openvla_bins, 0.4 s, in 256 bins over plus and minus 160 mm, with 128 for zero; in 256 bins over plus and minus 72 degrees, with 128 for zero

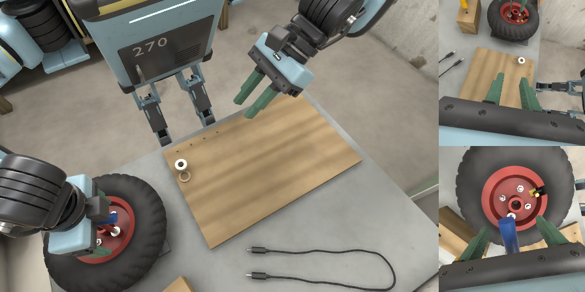R -221 153 477, 4 47 88, -21 -85 47, 86. L 52 -79 485, -56 66 50, -49 -75 44, 30. Base. Camera 620, -3 -49 -87

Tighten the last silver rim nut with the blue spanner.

128 128 128 123 87 53 223 128 128 128 128 128 128 69 128 128 128
